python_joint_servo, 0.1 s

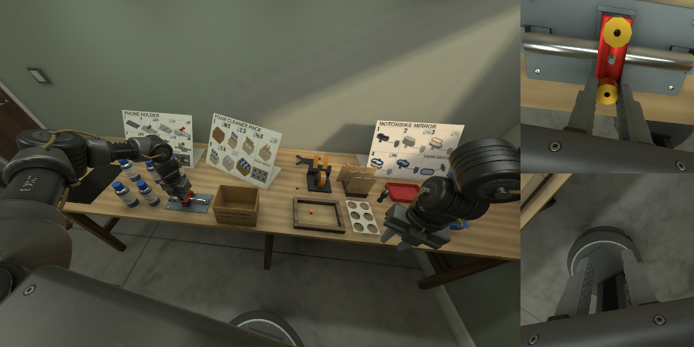R joints 111 43 -119 129 -70 3 12, 420 -290 241, 0 0 -100, -34 -94 0, 31. L joints 83 53 -113 80 -61 0 -60, 511 482 70, 0 0 -100, 4 -100 0, 21. Torso joints 828. Base. Camera 129 20 726, 68 17 -71, 24 -97 0
right.servo_j([1.937, 0.754, -2.070, 2.249, -1.223, 0.055, 0.213])
right.gripper.move(0.031)
left.servo_j([1.440, 0.929, -1.972, 1.391, -1.058, 0.009, -1.051])
left.gripper.move(0.021)
torso.move(0.828)
base.move(0.000, 0.000, 0.000)

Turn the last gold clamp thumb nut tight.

left.servo_j([1.498, 0.914, -2.086, 1.407, -0.996, 0.044, -1.511])
left.gripper.move(0.000)
